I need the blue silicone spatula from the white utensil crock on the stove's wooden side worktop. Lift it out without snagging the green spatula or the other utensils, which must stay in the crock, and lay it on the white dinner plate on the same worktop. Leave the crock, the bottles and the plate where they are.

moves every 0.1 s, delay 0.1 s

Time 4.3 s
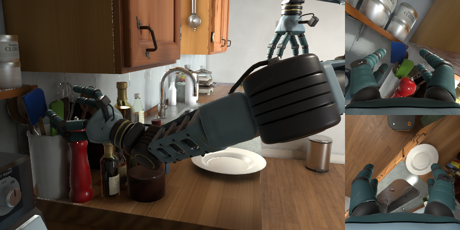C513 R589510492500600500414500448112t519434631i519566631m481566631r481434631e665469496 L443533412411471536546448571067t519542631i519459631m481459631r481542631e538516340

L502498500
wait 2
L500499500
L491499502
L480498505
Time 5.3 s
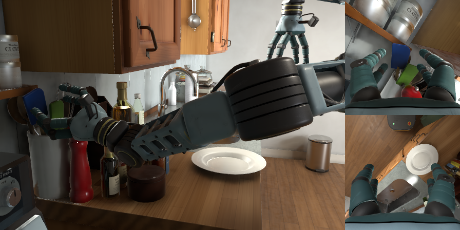C513 R589510492500600500414500448112t519434631i519566631m481566631r481434631e665469496 L432532414412470536547448572067t519542631i519459631m481459631r481542631e533517346

L475496510
L480497508501499500500
L488498505
hold
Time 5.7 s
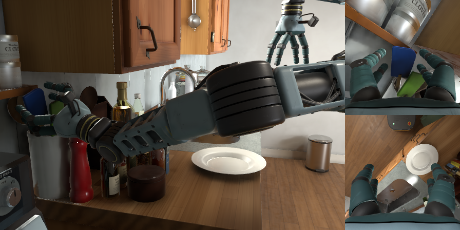C513 R589510492500600500414500448112t519434631i519566631m481566631r481434631e665469496 L423532418411469535546448572067t519542631i519459631m481459631r481542631e528518353

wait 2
L502498500
hold
Lt500488500i500511500m500511500r500489500
hold
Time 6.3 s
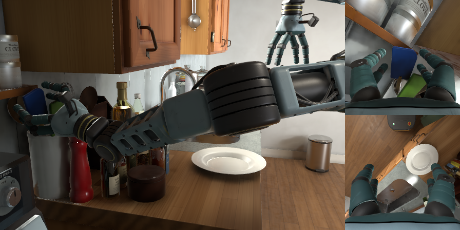C513 R589510492500600500414500448112t519434631i519566631m481566631r481434631e665469496 L422532418411470534546448572066t519541631i519459631m481459631r481541631e526518355

Lt500489500i500511500m500511500r500489500
Lt500500499i500501499m500502499r500499499
Lt500497499i500505498m500509498r500494498
Lt500492498i500511497m500516497r500488497
hold
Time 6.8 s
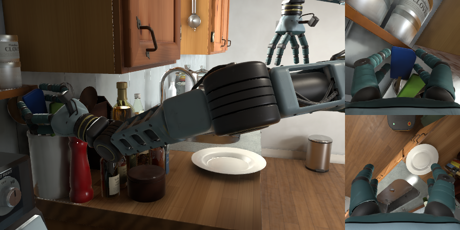C513 R589510492500600500414500448112t519434631i519566631m481566631r481434631e665469496 L422532418411470534546448572047t519533631i519470630m481466631r481532631e526518355

hold
hold
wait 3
L502498499
hold
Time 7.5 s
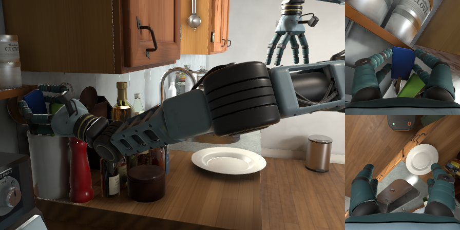C513 R589510492500600500414500448112t519434631i519566631m481566631r481434631e665469496 L422532418411470535546448572041t519530630i519473630m481469631r481530630e526518355

hold
Lm500511498
hold
hold
L503492496r500492499
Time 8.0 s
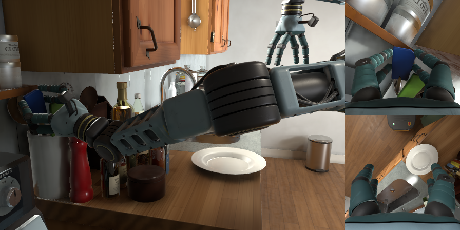C513 R589510492500600500414500448112t519434631i519566631m481566631r481434631e665469496 L422532418411470535546448572040t519530630i519474630m481469631r481529630e527518355

L504485492
L505478488t500496500i500505499r500493499
L506473486m500510498
L506469484r500494499
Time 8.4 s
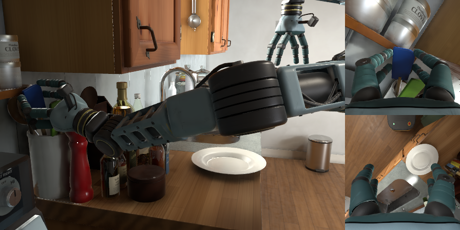C513 R589510492500600500414500448112t519434631i519566631m481566631r481434631e665469496 L423527416411470534546448572039t519529630i519474630m481470631r481529630e528518352

L506466482t500497499i500504499m500508498r500495499
L506462479t500498500i500503500
L506457477i500502500m500506499r500496500e515498481
L507452474e517499482
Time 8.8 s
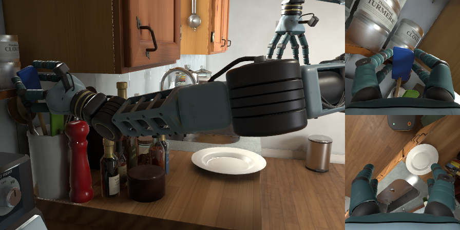C513 R589510492500600500414500448112t519434631i519566631m481566631r481434631e665469496 L424516410411470534546447572040t519530630i519474630m481470630r481529630e533516346

L508449473e517499483
L509448472t500498499
L509448472r500496499
L508453475
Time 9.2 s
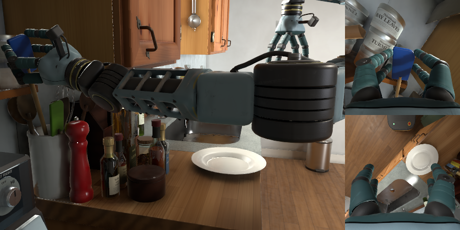C513 R589510492500600500414500448112t519434631i519566631m481566631r481434631e665469496 L426500401411470534546447572040t519530630i519474630m481470631r481529631e539515340

L507459478499500501500m500507499r500495499
L506469484496500501500t500496500i500504499m500509499r500493499
L505477488493499501500i500505499r500492499
L504486493491499501500t500495499m500510498
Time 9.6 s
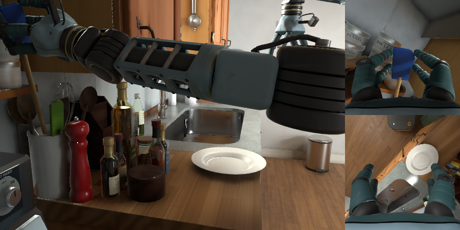C513 R589510492500600500414500448112t519434631i519566631m481566631r481434631e665469496 L428488394411470535546449573040t519530630i519474630m481470631r481529631e543511336

L503492496490498501500t500496499m500509498r500493499
L502496498493499501500t500497499i500503499m500508498r500495499
Lt500498500m500507499r500496499
Lt500499500i500502499m500506499
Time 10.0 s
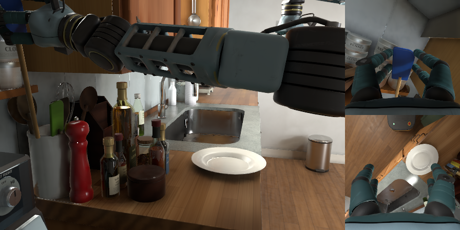C513 R589510492500600500414500448112t519434631i519566631m481566631r481434631e665469496 L428485392411474537545457579039t519529630i519474630m481470631r481529631e545507336

Lr500496499
Lt500498500i500502500
Lt500497500i500503500m500507499r500494499
L505500499501498499500i500504500m500508499
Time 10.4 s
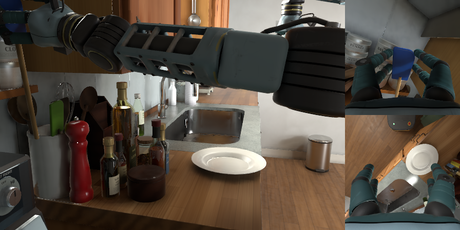C513 R589510492500600500414500448112t519434631i519566631m481566631r481434631e665469496 L428485392411474537545458579040t519530631i519474630m481470631r481529631e545507336

L510503496502494497500t500496499i500504499
L516506493503490495500t500497499i500503499
L522510490504486492500m500507499r500495499
L526513488505483490500t500498500i500502500
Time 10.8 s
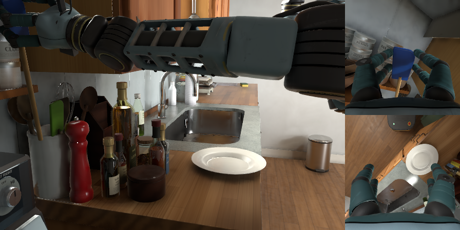C513 R589510492500600500414500448112t519434631i519566631m481566631r481434631e665469496 L431486391408476530538454580039t519530630i519474630m481470631r481529631e547502335

L528515488505481488500e518465502
L530516489505480487500
L531517489506480486500i500503499
L533518490506480485500
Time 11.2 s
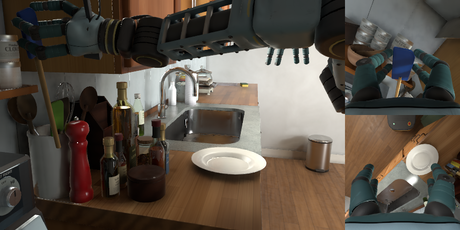C513 R589510492500600500414500448112t519434631i519566631m481566631r481434631e665469496 L440492387401488508513446583040t519530631i519474630m481470631r481529631e554490335

L534517491506481485500e509482505
L535517493507482484500i500502499m500506499e504494502
L536516495507482483500e501500499
L538517497507483482500e498501501
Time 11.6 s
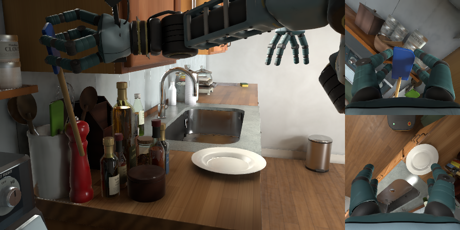C513 R589511492500600500414500449112t519434631i519566631m481566631r481434631e664469496 L451498384401505486486439578040t519530631i519474630m481470631r481529631e558484337

L539517499507484482500m500507499
L540517502508485482500t500497499i500503500
L541516505509486481500
L542517508509487480500
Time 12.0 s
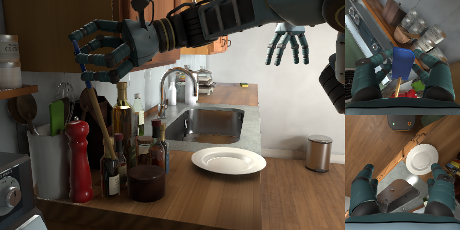C513 R589510492500600500414500448112t519434631i519566631m481566631r481434631e664469496 L463505383408527470460439568040t519530630i519474630m481470631r481529631e557483337

L543518512509488480500
L544519516510489479500m500508498
L545520520510491479500i500504499e483502510
L546521525511492479500e482501511
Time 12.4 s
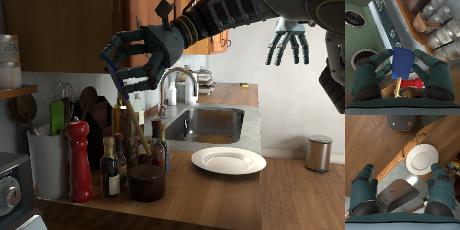C513 R589510492500600500414500448112t519434631i519566631m481566631r481434631e664469496 L478512388422550462438444555040t519530630i519474630m481470631r481529630e554483339

L546523529511493479500m500508499r500494499e486493515
L546524534512494479500e486490518
L546527539513496478500e486488521
L545528543513497479500e483491522
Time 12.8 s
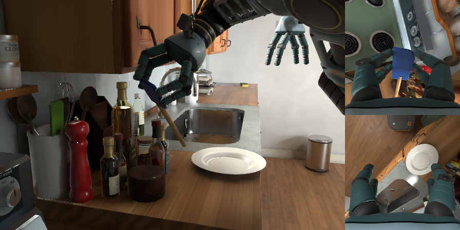C513 R589510492500600500414500448112t519434631i519566631m481566631r481434631e664469496 L493521398439571465422455543039t519530630i519474630m481470631r481529631e550481343

L543530545513498479500e478498524
L541532547512498481500
L538533549512499482500
L536535550512500483500
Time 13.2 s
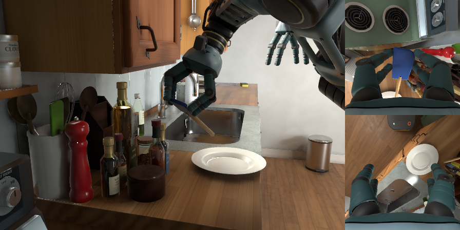C513 R589510492500600500414500449112t519434631i519566631m481566631r481434631e664469496 L507532413458587473412469536039t519530630i519474630m481470631r481529631e543479351

L534536551512500483500
L532538551511500484500
L530539551511500485500
L528541551510500487500m500507499
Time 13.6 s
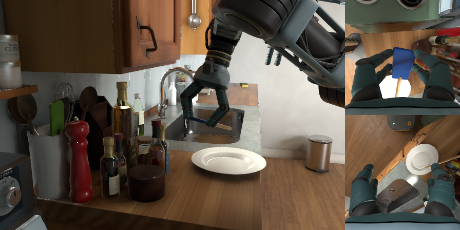C513 R589510492500600500414500448112t519434631i519566631m481566631r481434631e664469496 L518544430475595483408481534039t519530630i519474630m481470631r481529631e533483362

L526543551510501488500
L524546550510501488500i500503499
L522548549509501489500
L519550546509500490500r500495499
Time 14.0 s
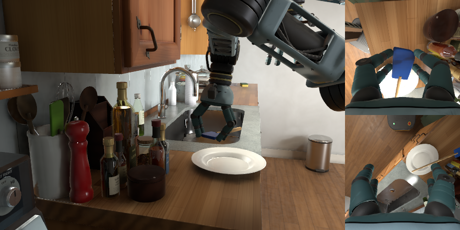C513 R589510492500600500414500449112t519434631i519566631m481566631r481434631e664469496 L527559447488599492406491533039t519530630i519474630m481470631r481529631e528482377

L517552542508500491500
L513551535507500493500r500494499
L510546527506500495500
L506538519
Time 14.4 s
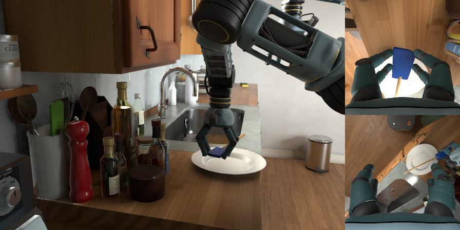C513 R589511492500600500414500449112t519434631i519566631m481566631r481434631e664469496 L532577460498600498406498533039t519530630i519474629m481470631r481529631e525484393

L504530512504500498500
L502522508m500508498
L501516505
L501511502
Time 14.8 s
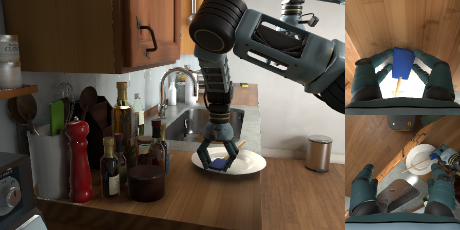C513 R589510492500600500414500448112t519434631i519566631m481566631r481434631e664469496 L533587464500600500406500533039t519530630i519474629m481470631r481529631e523489401

hold
hold
hold
hold
hold
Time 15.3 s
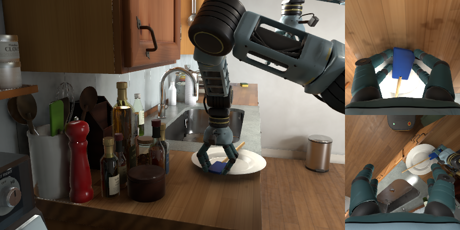C513 R589510492500600500414500448112t519434631i519566631m481566631r481434631e664469496 L533590465500600501406500533039t519530630i519474629m481470631r481529631e523490403

L501499500
L500499500
Lm500507499
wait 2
Lt500498500i500502500m500505499r500495499
Lt500499500i500501500m500502500r500498500
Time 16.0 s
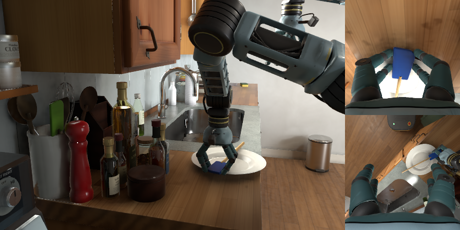C513 R589510492500600500414500448112t519434631i519566631m481566631r481434631e664469496 L533590465500600501406499533040t519530630i519474630m481470631r481530631e523490403

Lt500501500i500499500m500499500r500501500
Lt500503500i500497500m500497500r500503500
Lt500505500i500495500m500495500r500505500
Lt500516500i500483501m500485500r500516500
Lt500514500i500484501m500487500r500514500
Lt500509501i500487501r500510500
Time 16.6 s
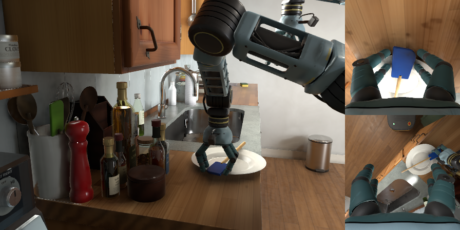C513 R589510492500600500414500448112t519434631i519566631m481566631r481434631e664469496 L533590465500600502406499533060t519540630i519464630m481461631r481539631e523490403

hold
hold
hold
Li500499500
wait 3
L502492499
L502483499
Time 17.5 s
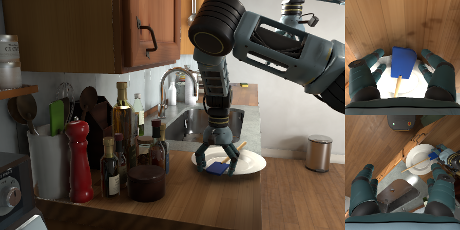C513 R589510492500600500414500448112t519434631i519566631m481566631r481434631e664469496 L533590465500600502406499533075t519546631i519455631m481455631r481545631e523490403

L502471499
L503463497
L505457493
L508454488
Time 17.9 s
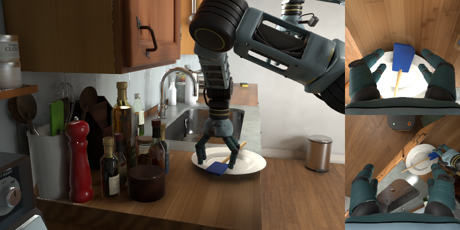C513 R589510492500600500414500448112t519434631i519566631m481566631r481434631e664469496 L533582465500600502406499533075t519546631i519455631m481454631r481545631e524487399

L511453483
L513454479
L513461480e506491475
L511469483
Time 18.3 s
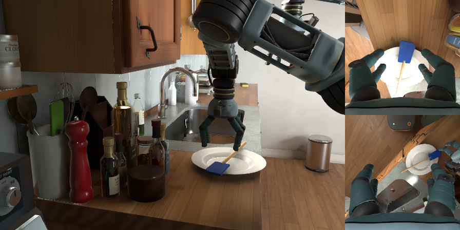C513 R589510492500600500414500448112t519434631i519566631m481566631r481434631e664469496 L536567460500600502406499533075t519546631i519455631m481454631r481545631e525484388

L507481489
hold
hold
hold
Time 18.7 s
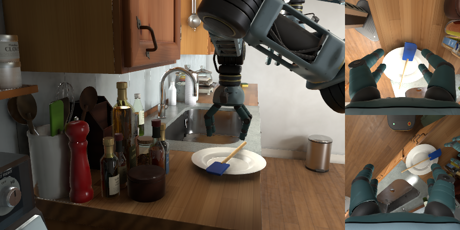C513 R589510492500600500414500448112t519434631i519566631m481566631r481434631e664469496 L538559456500600502406499533075t519546631i519455631m481454631r481545631e526482382

hold
hold
hold
hold
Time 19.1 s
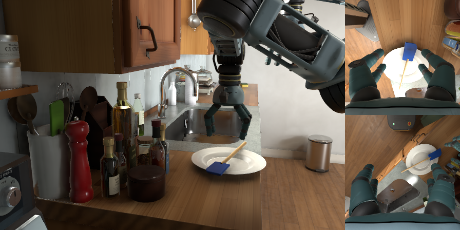C513 R589511492500600500414500448112t519434631i519566631m481566631r481434631e664469496 L538559456500600502406500533075t519546631i519455631m481454631r481545631e526482382

hold
hold
hold
hold
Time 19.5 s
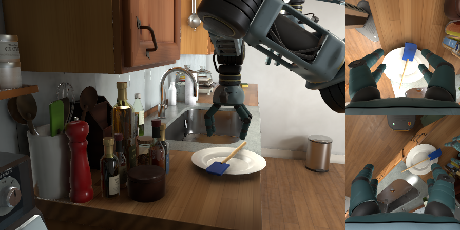C513 R589510492500600500414500448112t519434631i519566631m481566631r481434631e664469496 L538559456500600502406500533075t519546631i519455631m481454631r481545631e526482382

done
